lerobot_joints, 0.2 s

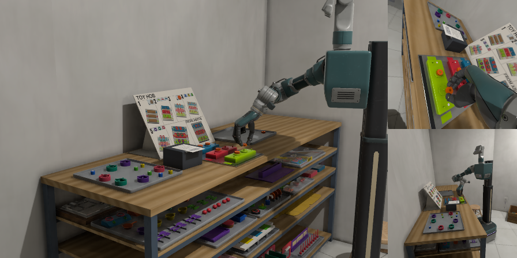R joints 61 33 -85 125 31 -79 66, 428 44 66, -1 -1 -100, 90 44 -1, 15, tips 15 31 125, 24 61 126, 6 61 126, -10 42 58, -22 41 52. Torso joints 687. Base. Camera 139 1825 484, 27 -94 -20, -96 -28 0
{"j1.pos": 61.0, "j2.pos": 32.8, "j3.pos": -84.8, "j4.pos": 124.9, "j5.pos": 30.8, "j6.pos": -79.2, "j7.pos": 65.8, "grip.pos": 16, "thumb_x.pos": 14.6, "thumb_y.pos": 30.9, "thumb_z.pos": 124.7, "index_x.pos": 24.1, "index_y.pos": 60.5, "index_z.pos": 126.0, "middle_x.pos": 6.3, "middle_y.pos": 61.3, "middle_z.pos": 125.6, "ring_x.pos": -10.1, "ring_y.pos": 42.1, "ring_z.pos": 57.7, "little_x.pos": -21.6, "little_y.pos": 41.4, "little_z.pos": 52.2, "t1.pos": 687.2, "forward.pos": 0.0, "left.pos": 0.0, "turn_left.pos": 0.0}

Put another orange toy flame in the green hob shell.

{"j1.pos": 60.0, "j2.pos": 31.6, "j3.pos": -85.4, "j4.pos": 123.9, "j5.pos": 28.8, "j6.pos": -79.1, "j7.pos": 66.5, "grip.pos": 0, "thumb_x.pos": 16.3, "thumb_y.pos": 40.2, "thumb_z.pos": 122.9, "index_x.pos": 22.9, "index_y.pos": 55.9, "index_z.pos": 124.6, "middle_x.pos": 6.1, "middle_y.pos": 56.8, "middle_z.pos": 124.4, "ring_x.pos": -10.5, "ring_y.pos": 41.5, "ring_z.pos": 58.3, "little_x.pos": -21.3, "little_y.pos": 41.4, "little_z.pos": 52.1, "t1.pos": 687.2, "forward.pos": 0.0, "left.pos": 0.0, "turn_left.pos": 0.0}
